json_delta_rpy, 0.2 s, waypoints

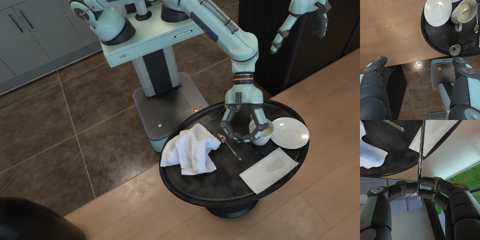R 831 75 854, 65 -34 -69, 67 67 30, 0, tips 0 -14 158, 15 9 160, -15 8 159. L 609 414 963, 0 0 -100, 0 -100 0, 152, tips 0 92 177, 15 -91 178, -15 -91 178. Camera 1149 -163 1486, -61 11 -78, 37 92 -16

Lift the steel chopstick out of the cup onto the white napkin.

{"right": {"position": {"x": 6.8, "y": -13.2, "z": 31.7}, "rotation": {"roll": 0.4, "pitch": 0.4, "yaw": -0.5}, "thumb": {"thumb_x": 0.0, "thumb_y": 4.9, "thumb_z": -3.2}, "index": {"index_x": 0.0, "index_y": -3.2, "index_z": -2.2}, "middle": {"middle_x": 0.0, "middle_y": -4.5, "middle_z": -2.1}}, "left": {"position": {"x": 0.1, "y": -0.3, "z": 0.5}}}
